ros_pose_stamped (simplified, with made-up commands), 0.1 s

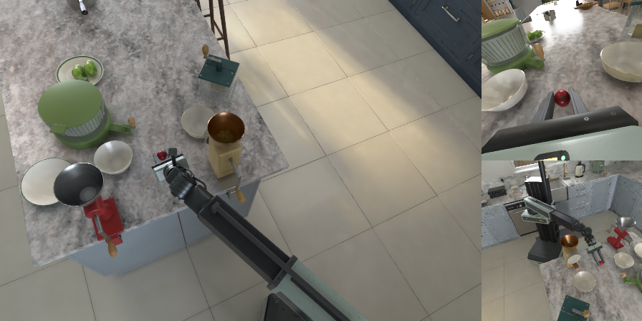R 550 829 43, 59 56 -58, 69 -72 1, 33. Camera 52 508 1097, 47 3 -88, 24 -97 9
pose: {position: {x: 0.5497, y: 0.8286, z: 0.0434}, orientation: {x: -0.824, y: -0.331, z: -0.428, w: 0.169}}
gripper: {position: 0.0334}

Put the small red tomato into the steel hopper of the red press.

pose: {position: {x: 0.5467, y: 0.8258, z: 0.0628}, orientation: {x: -0.804, y: -0.322, z: -0.465, w: 0.185}}
gripper: {position: 0.0299}
